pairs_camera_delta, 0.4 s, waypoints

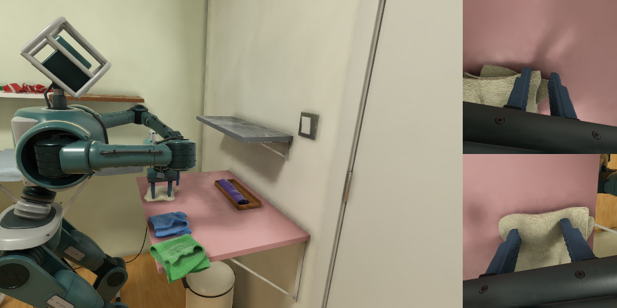R -294 170 1100, -12 91 39, -91 5 -40, 54. L -266 131 1211, -5 97 26, 100 3 5, 24. Base. Camera 490, 7 -96 -26

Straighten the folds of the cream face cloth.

R: position x=+0 y=+2 z=+0 rotation rx=+2.7 ry=-0.5 rz=+1.6 grip=+1 | L: position x=+5 y=+2 z=-6 rotation rx=-0.9 ry=+14.2 rz=+4.3 grip=+3 | base forward=+0 left=+0 turn_left=+0.0
